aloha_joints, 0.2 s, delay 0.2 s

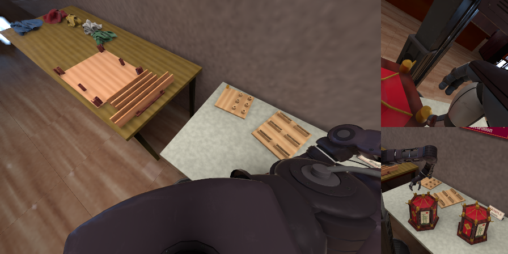R joints 51 120 -98 128 127 -67 -123, 85 -332 267, -14 10 -98, -28 95 14, 40, tips 13 13 104, 20 66 105, 5 66 105, -9 34 55, -18 33 50. Torso joints 786. Base. Camera 112 -17 728, 46 -10 -88, -21 -98 0
[0.892, 2.094, -1.710, 2.229, 2.218, -1.172, -2.138, 0.50, 0.013, 0.013, 0.104, 0.020, 0.066, 0.105, 0.005, 0.066, 0.105, -0.009, 0.034, 0.055, -0.018, 0.033, 0.050, 0.786, 0.000, 0.000, 0.000]

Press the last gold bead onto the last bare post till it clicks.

[0.892, 2.091, -1.708, 2.229, 2.217, -1.172, -2.134, 0.50, 0.013, 0.013, 0.104, 0.020, 0.066, 0.105, 0.005, 0.067, 0.105, -0.009, 0.033, 0.055, -0.018, 0.033, 0.050, 0.786, 0.009, -0.003, 0.115]
